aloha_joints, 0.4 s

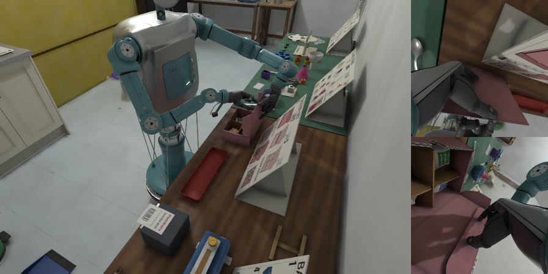R joints 38 15 -59 106 3 -33 -50, 517 85 164, 96 18 -24, -18 98 0, 30, tips 16 16 125, 16 79 126, 6 43 74. L joints 73 25 -65 55 101 -88 101, 546 101 135, -27 -92 -30, 2 -31 95, 62, tips 17 6 124, 15 -99 125, 7 -43 74. Torso joints 331. Base. Camera 910 -791 772, -47 60 -65, 80 60 -2
[1.270, 0.441, -1.129, 0.962, 1.754, -1.536, 1.771, 0.64, 0.017, 0.006, 0.124, 0.015, -0.099, 0.125, 0.007, -0.043, 0.074, 0.657, 0.258, -1.036, 1.843, 0.059, -0.575, -0.875, 0.32, 0.016, 0.016, 0.125, 0.016, 0.079, 0.126, 0.006, 0.043, 0.074, 0.331, 0.000, 0.000, 0.000]

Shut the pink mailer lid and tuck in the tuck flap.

[1.269, 0.442, -1.130, 0.970, 1.751, -1.534, 1.770, 0.62, 0.009, 0.003, 0.125, 0.015, -0.099, 0.125, 0.007, -0.043, 0.074, 0.649, 0.262, -1.037, 1.845, 0.056, -0.570, -0.876, 0.32, 0.016, 0.016, 0.125, 0.015, 0.078, 0.125, 0.006, 0.044, 0.074, 0.331, 0.000, 0.000, 0.000]
